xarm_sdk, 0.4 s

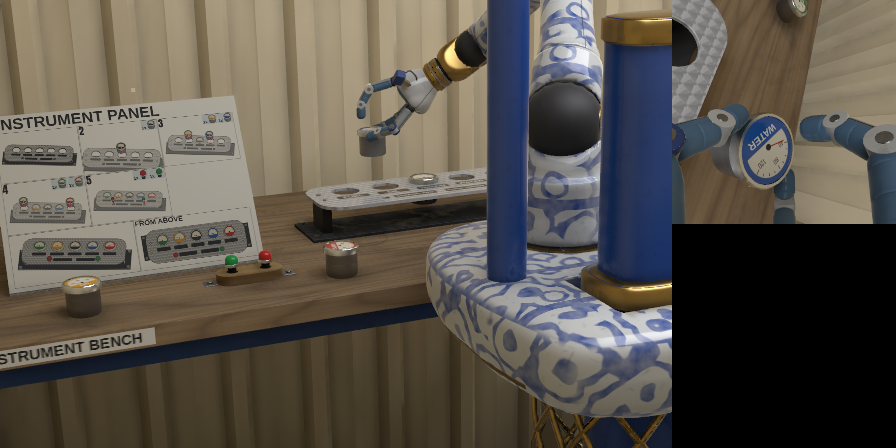R 677 59 174, 40 72 -57, 89 -15 43, 51, tips 0 -38 147, 19 11 142, -34 20 147. Base. Camera -1226 776 554, 91 -31 -28, -33 -94 -4
arm.set_servo_cartesian([676.9, 58.8, 173.7, 143.2, -44.4, 107.9])
arm.set_gripper_position(303)
arm.move_thumb(0.0, -38.0, 146.6)
arm.move_index(19.0, 10.9, 142.4)
arm.move_middle(-34.5, 20.4, 146.9)
base.move(0.0, 0.0, 0.0)

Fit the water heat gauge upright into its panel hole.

arm.set_servo_cartesian([626.5, -19.5, 167.7, 144.3, -44.4, 125.0])
arm.set_gripper_position(212)
arm.move_thumb(0.0, -25.3, 143.5)
arm.move_index(18.7, 10.7, 142.0)
arm.move_middle(-21.7, 4.4, 142.3)
base.move(0.2, 0.0, 0.0)
